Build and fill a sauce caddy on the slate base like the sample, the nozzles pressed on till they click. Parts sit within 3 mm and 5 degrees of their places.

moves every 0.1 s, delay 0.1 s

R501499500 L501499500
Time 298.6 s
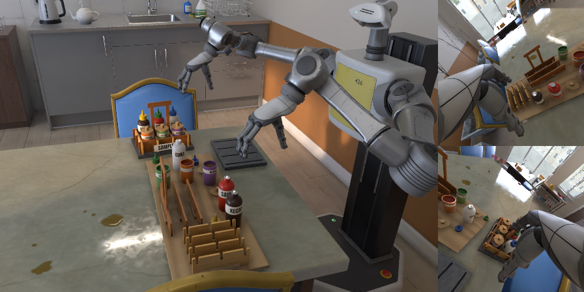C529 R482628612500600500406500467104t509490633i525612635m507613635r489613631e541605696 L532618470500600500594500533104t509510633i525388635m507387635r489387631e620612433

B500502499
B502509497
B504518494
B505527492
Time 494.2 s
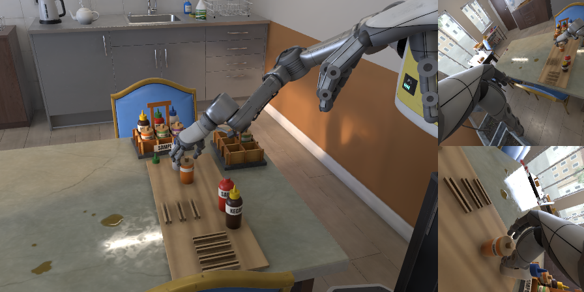C529 R476667534482593532413500451052t513517634i525585635m507584636r489544571e572595585 L552543360500600500594500465104t509510633i525388635m507387635r489387631e633548311

R501509501
R501505501
hold
hold
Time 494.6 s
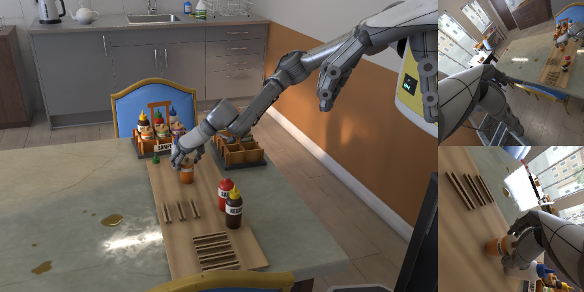C529 R476669534481593533413500451052t513517634i525585635m507584636r489544571e573597584 L552543360500600500594500465104t509510633i525388635m507387635r489387631e633548311

hold
Rt501503500i500496500m500496500
Rt501505500i500495500m500494500
Rt501505500i500495500
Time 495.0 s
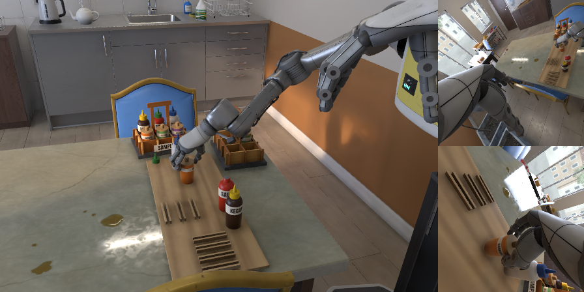C529 R476669534481593533413500451047t513519634i525582636m507581636r489544571e573597584 L552543360500600500594500465104t509510633i525388635m507387635r489387631e633548311

Rt500499500i500495500m500499500
Rt500505499i500498499m500497498
Rt501514498i499494499m500493498r500500497
Rt502524495i499491498m500489497
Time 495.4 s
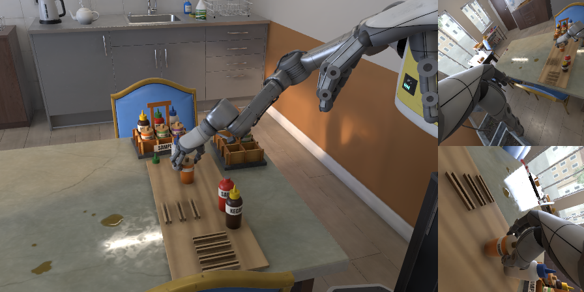C529 R476670534481593533413500451044t514520634i526580635m507580635r489544570e573597584 L552543360500600500594500465104t509510633i525388635m507387635r489387631e633548311

Rt502524495i499490498m500489497r500500497
R501495500t502524495i499488498m500488497r500500497
R502489500t502523495r500500497
R506483502t502523495r500500497e498488508
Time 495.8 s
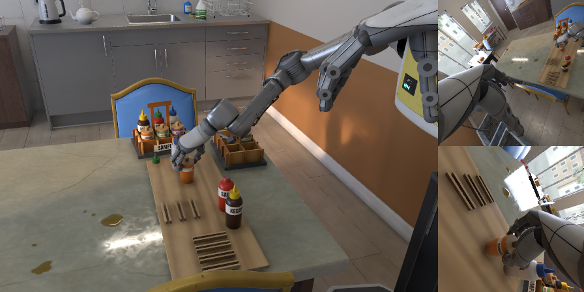C529 R477667534481593533413500451042t514521634i526580635m507579635r489544566e573596585 L552543360500600500594500465104t509510633i525388635m507387635r489387631e633548311

R514482505500499500500t502523495r500501497
R524484508500497500500t502523495r500501497
R534488510500496500500t502524495r500501497
R543490513500496500500t502524495
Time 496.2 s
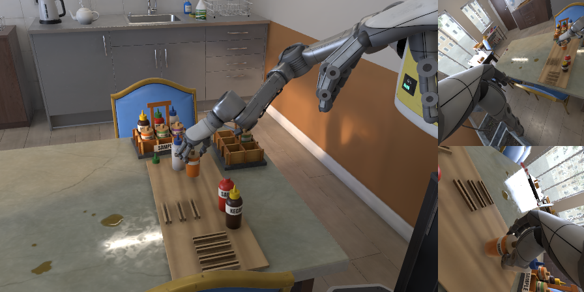C529 R488661537480593532415499447042t514521634i526580635m507579636r489545562e578591593 L552543360500600500594500465104t509510633i525388635m507387635r489387631e633548311

R550491515500495500500t502524494r500501498
R553491517500494499500t502523494
R554491518500493499500t502523494r499501499e534479531
R554491519500493500500t502523494e535475529
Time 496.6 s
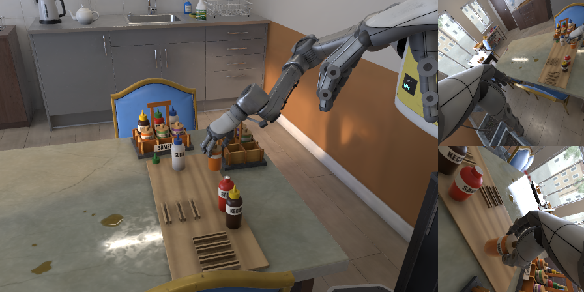C529 R510658543477592530420499440042t514521634i526580635m507580636r489546560e593585606 L552543360500600500594500465104t509510633i525388635m507387635r489387631e632548311

R553491519500493500500t502523495
R552489521500492499500t502523495
R551488523500491499500t502523495
R549487527500491499500t502523495
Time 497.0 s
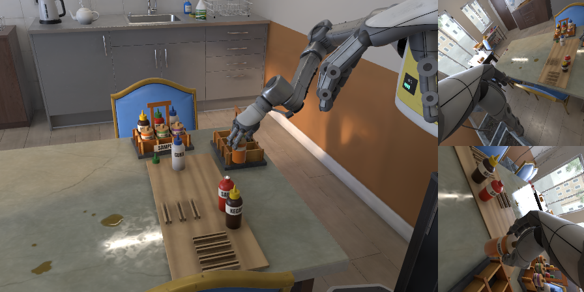C529 R528654550474592528427499432042t514521634i526580635m507579636r488546560e610572616 L552543360500600500594500465104t509510633i525388635m507387635r489387631e632548311

R544485533500490499500t502523495
R532483538500492499500t502523495
R516482542500495500500t502523495
R500486541t502523495
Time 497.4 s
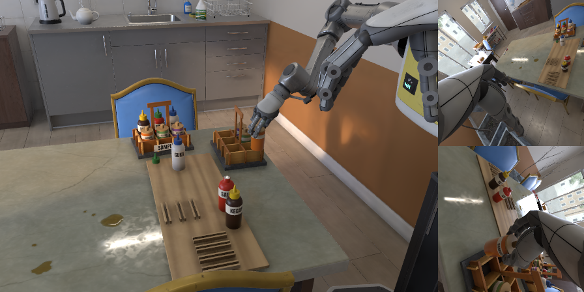C529 R542647564471592525434499424042t514521634i526580635m507579636r488546560e624552622 L553543360500600500594500465104t509510633i525388635m507387635r489387631e632548311

R487493536500499499500t502523495
R484503526t502523495
R488512516t502523495
R494517508t502523495
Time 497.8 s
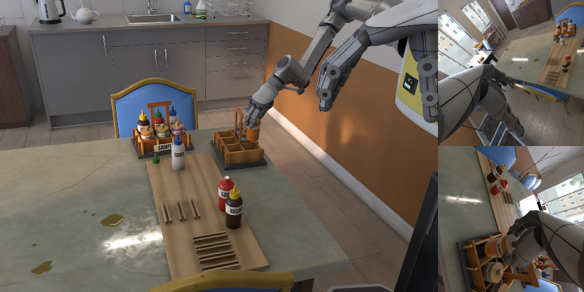C529 R537648575472593524435500424042t514521634i526580635m507579636r488546560e624549622 L552543360500600500594500465104t509510633i525388635m507387635r489387631e632548311

R499515503t502523495
R501510501t502523495
Rt502523495
R501500500t502523495
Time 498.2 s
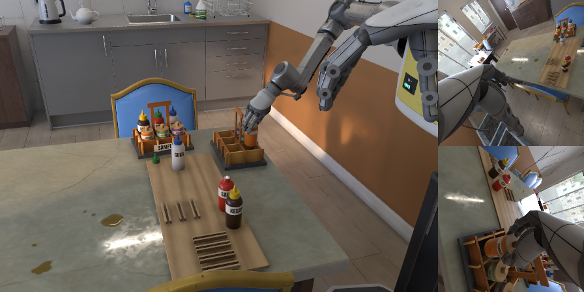C529 R536653576472593524435500424042t514521634i526580635m507579636r488546560e624554622 L552543360500600500594500465104t509510633i525388635m507387635r489387631e632548311

Rt502523495
Rt502523495
R501499500t502523495
R501500500499500500500t502523495
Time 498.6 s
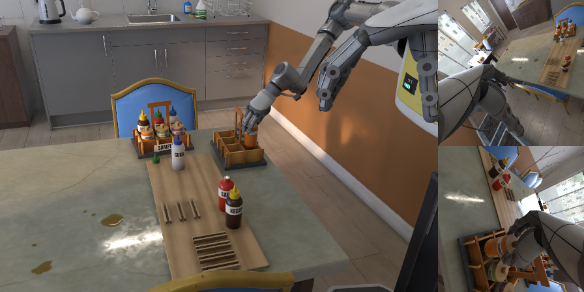C529 R536653576472593524435500424042t514521634i526580635m507579636r488546560e624554621 L552543360500600500594500465104t509510633i525388635m507387635r489387631e632548311

R501505500498500500500t502523495
R501512500t502523495
R501519499t502523495
R501523499t502523495
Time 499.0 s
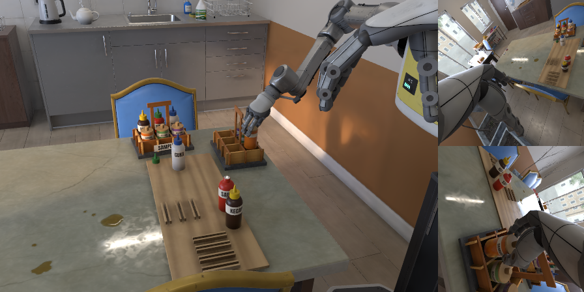C529 R536660576472593523435499424042t514521634i526580635m507579636r488546560e625559621 L552543360500600500594500465104t509510633i525388635m507387635r489387631e632548311

R501521500t502523495
R502517500t502523495
R502513500t502523495
R501509499t502523495
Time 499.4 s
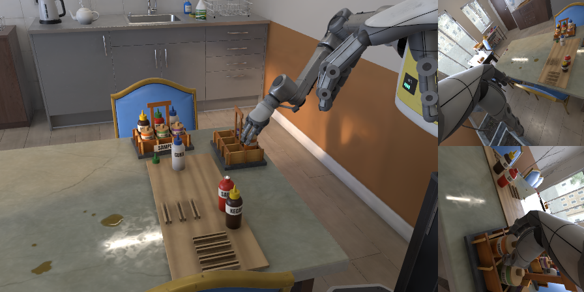C529 R536667576472593523435499424042t514521634i526580635m507579636r488546560e625568620 L552543360500600500594500465104t509510633i525388635m507387635r489387631e632548311

R501505500t502523495
Rt502523495
Rt502523495
R501499500t502523495
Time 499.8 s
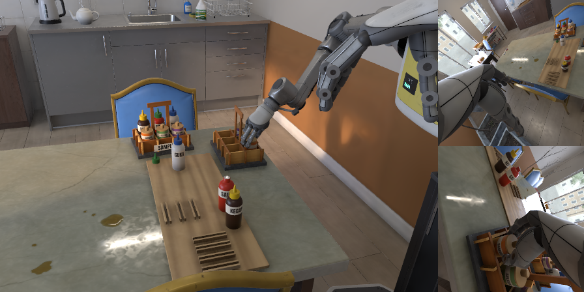C529 R536668576472593523435499424042t514521634i526580635m507579636r488546560e625569620 L552543360500600500594500465104t509510633i525388635m507387635r489387631e632548311

Rt502523495
Rt501512498i499494499m500494498
Rt500501500i500499500m500499500
R501498500t500499500i500501500m500501500
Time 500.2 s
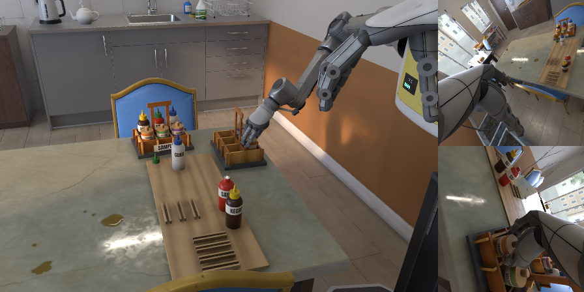C529 R536668576472593523435499424045t513520634i526580636m507580636r488546560e625569620 L552543360500600500594500465104t509510633i525388635m507387635r489387631e632548311

R501497500
R501494500t500500499i500501500m500501500
R501489500t500499500i500501500m500501500
R501480500t499496500i500505500m500505500r500500501
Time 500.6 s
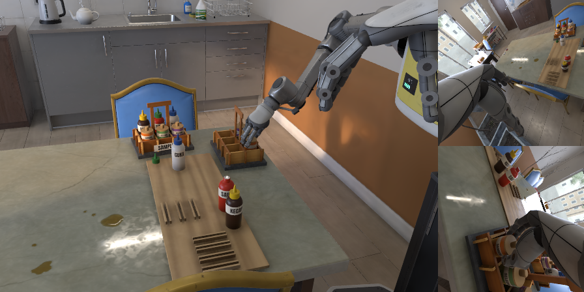C529 R536666576472593523435499424047t513518634i526582636m507582636r488546560e625567620 L552543360500600500594500465104t509510633i525388635m507387635r489387631e632548311

R501471500r500498505
R501460500t500498500i499502500m500503499r501499506
R500450500r501499506
R495446499499502499500t500501500m500499500r500499506
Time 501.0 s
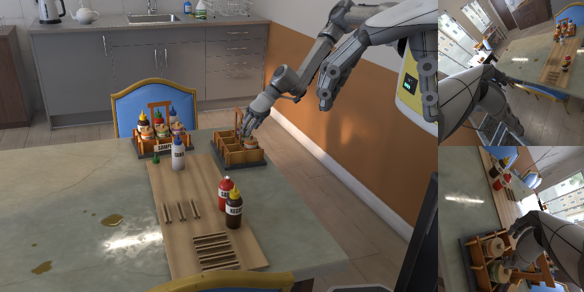C529 R536650576472593523435499424054t513515634i526585636m507586635r489545566e625551622 L552543360500600500594500465104t509510633i525388635m507387635r489387631e632548311

R487447498499504499500
R476456497498506498500r500499503
R466470496498508497500
R457484495497510497500
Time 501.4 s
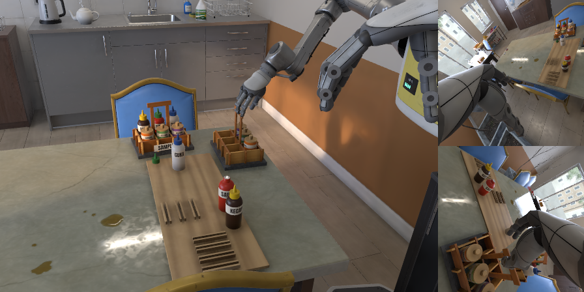C529 R526632575476594522429499430053t513516634i525585636m507585636r489543571e618536620 L552543360500600500594500465104t509510633i525388635m507387635r489387631e632548311

R450494494496512496500
R446498494496513496500e459522490
R444498492496514496500e456523487
R442498492495514497500e455523485
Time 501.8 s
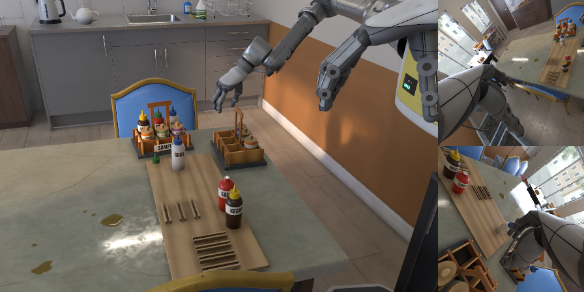C529 R505631574486597519417499444053t513516634i525585636m507585636r489543571e602544617 L552543360500600500594500465104t509510633i525388635m507387635r489387631e632548312

R442498492495514497500
R443499493495514497500
R443499493495514498500
R443500494495514499500
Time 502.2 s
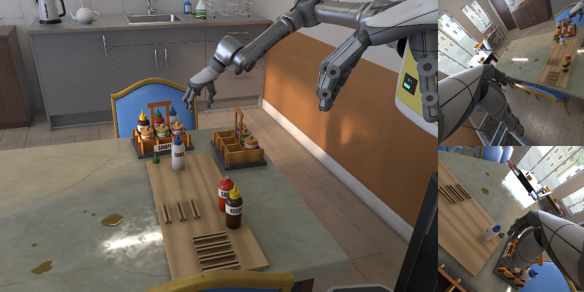C529 R478631571495599512407500464053t513516634i525585636m507585636r489543571e584552609 L552543360500600500594500465104t509510633i525388635m507387635r489387631e632548311

R443500494495515499500
R444500494495515499500
R446500494495514499500
R453501494495512500500e462513459
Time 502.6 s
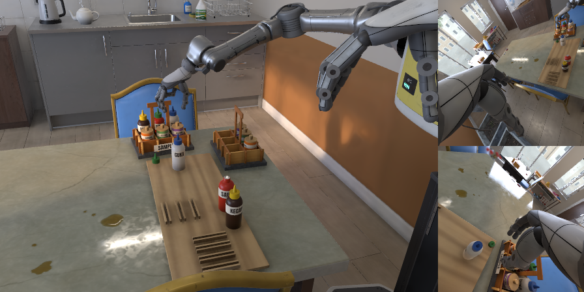C529 R457631569500600505402501481053t513516634i525585636m507585636r489543571e566560595 L552543360500600500594500465104t509510633i525388635m507387635r489387631e633548311

R463502496496510500500
R474503498498507501500
R483505499499505501500
R491504500
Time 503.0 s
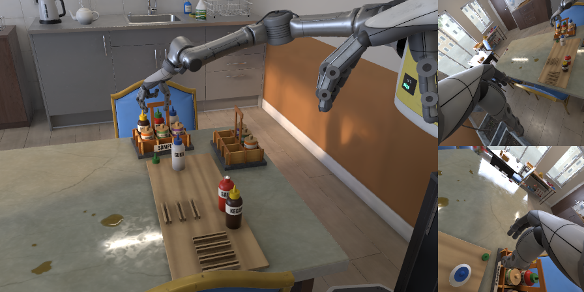C529 R444632568500600500400500492053t513516634i525585636m507585636r489543571e556562583 L552543360500600500594500465104t509510633i525388635m507387635r489387631e633548311

R496502500500502501500
hold
hold
hold
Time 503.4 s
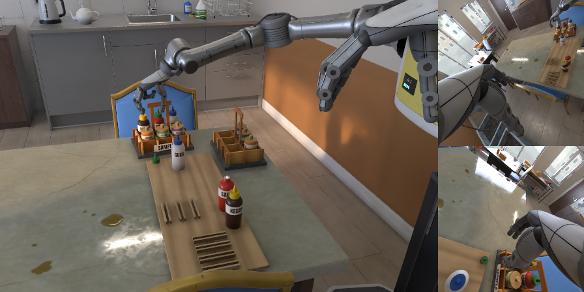C529 R443632568500600500400500493053t513516634i525585636m507585636r489543571e555563581 L552543360500600500594500465104t509510633i525388635m507387635r489387631e633548311

hold
hold
R503500500
hold
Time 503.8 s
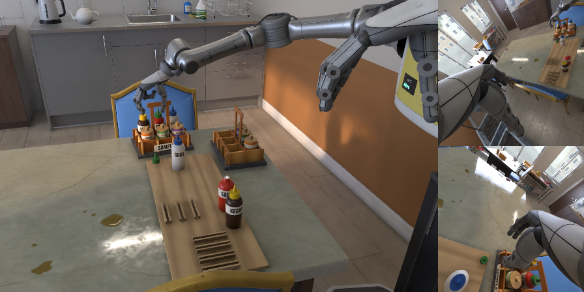C529 R444633568500600500400500493053t513516634i525585636m507585636r489543571e555563582 L552543360500600500594500465104t509510633i525388635m507387635r489387631e633548311

R502499501
hold
hold
hold
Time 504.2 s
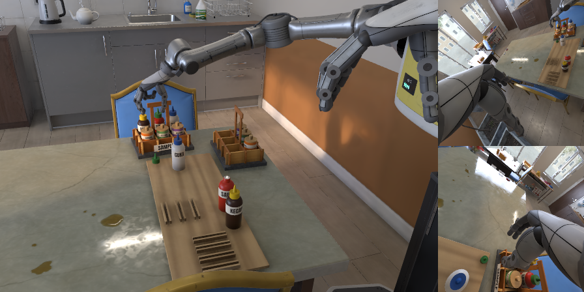C529 R444633568500600500400500493053t513516634i525585636m507585636r489543571e555563582 L552543360500600500594500465104t509510633i525388635m507387635r489387631e633548311

R502502500e497504496 L502503500e499502500
R502508500e497509496 L502508500e499508500
R502515500e497516496 L501515501e499514500
R501520500e497521495 L501520501e499519500
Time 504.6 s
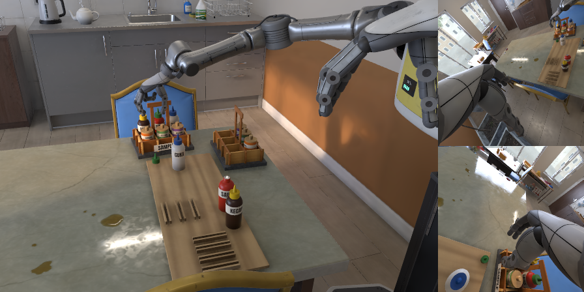C529 R444636568500600500400500493053t513516634i525585636m507585636r489543571e555567582 L552547360500600500594500465104t509510633i525388635m507387635r489387631e633552311

R501521500e497522495 L501521501e500520500
R501519500e497520496 L502520500e500519500
R502520500e497522496 L502520500e499519500
R502519500e498521496 L502518500e499518500
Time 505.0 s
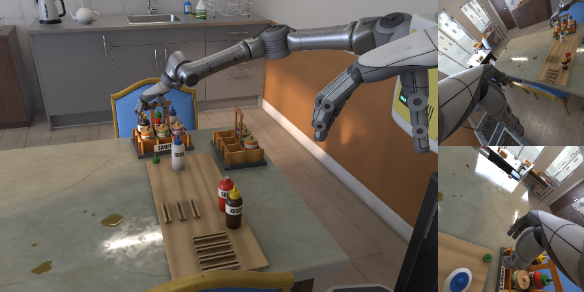C529 R444645568500600500400500493053t513516634i525585636m507585636r489543571e555575581 L552556360500600500594500465104t509510633i525388635m507387635r489387631e633561311

R502516500e498520497 L502516501e498515500
R501516501e498520497 L501517501e499517500
R501519501e497522496 L501519501e499519500
R501521500e497522496 L502521500e499520500
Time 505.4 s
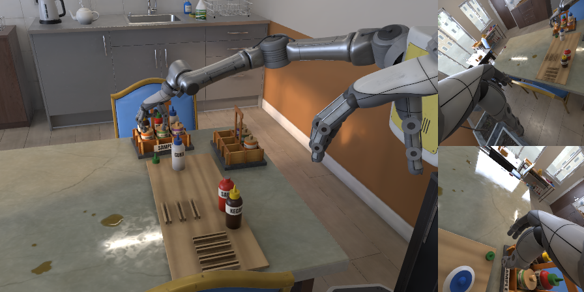C529 R443655568500600500400500493053t513516634i525585636m507585636r489543571e555583581 L552565360500600500594500465104t509510633i525388635m507387635r489387631e633569311

R502521499e498523497 L502521500e499520500
R502519500e498523497 L502520500e499520500
R502518501e497521497 L501519501e498518500
R501519501e497521496 L501520501e499519500
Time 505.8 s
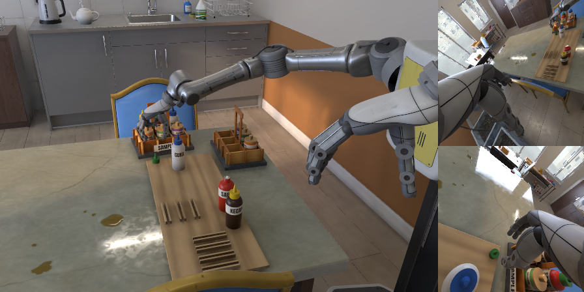C529 R444663568500600501400500493053t513516634i525585636m507585636r489543571e555592581 L552574360500600500594500465104t509510633i525388635m507387635r489387631e633578311

R501520500e497523496 L501520500e499519500
R501520500e498523496 L502520500e499519500
R502518500e498521497 L502518500e499518500
R502514500e498518498 L502514501e499514500
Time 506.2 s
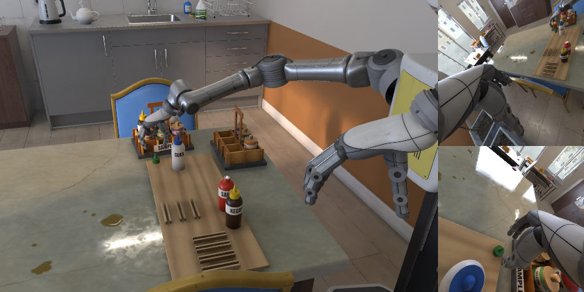C529 R444671568500600500400500493053t513516634i525585636m507585636r489543571e555601581 L552582360500600500594500465104t509510633i525388635m507387635r489387631e633586311

R502508500e498513499 L502508501e499508501
hold
hold
L501499500
